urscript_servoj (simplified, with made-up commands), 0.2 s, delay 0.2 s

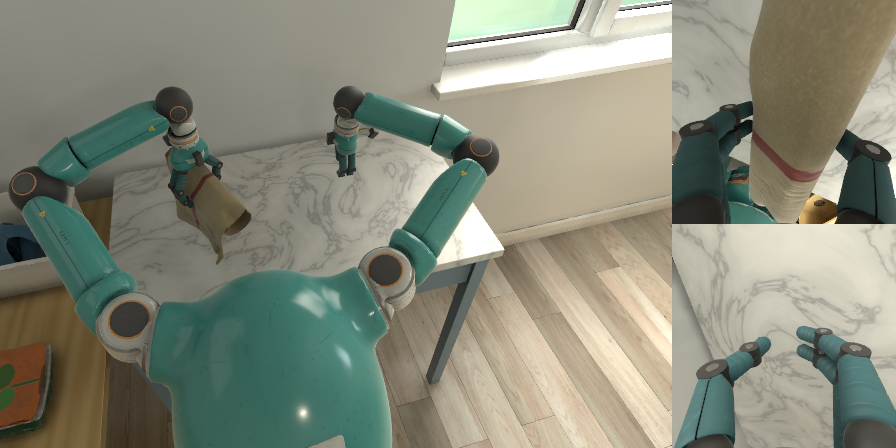R joints 132 84 -80 109 99 -87 -128, 539 -246 953, 26 1 -97, -97 -4 -26, 28, tips 0 -23 146, 12 22 147, -12 22 147. L joints 136 64 -70 103 -65 103 19, 461 115 1002, 0 0 -100, 57 -82 0, 65, tips 0 43 146, 12 -37 146, -12 -40 147. Torso joints 330. Base. Camera -365 -31 1748, 65 -14 -75, -22 -98 0
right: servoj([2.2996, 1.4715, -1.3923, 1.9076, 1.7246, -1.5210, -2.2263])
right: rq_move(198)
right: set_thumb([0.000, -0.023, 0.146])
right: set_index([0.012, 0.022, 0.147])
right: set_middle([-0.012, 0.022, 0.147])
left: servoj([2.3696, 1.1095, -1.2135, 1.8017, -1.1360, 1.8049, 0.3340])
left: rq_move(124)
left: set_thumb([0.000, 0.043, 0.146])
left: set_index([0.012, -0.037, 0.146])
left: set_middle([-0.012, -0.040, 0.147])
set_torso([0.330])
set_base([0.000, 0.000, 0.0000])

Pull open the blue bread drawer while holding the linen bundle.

right: set_thumb([0.000, -0.024, 0.146])
left: servoj([2.3267, 1.2060, -1.1408, 1.8539, -1.1235, 1.8575, -0.0014])
left: rq_move(154)
left: set_thumb([0.000, 0.032, 0.145])
left: set_index([0.012, -0.028, 0.145])
left: set_middle([-0.012, -0.029, 0.145])
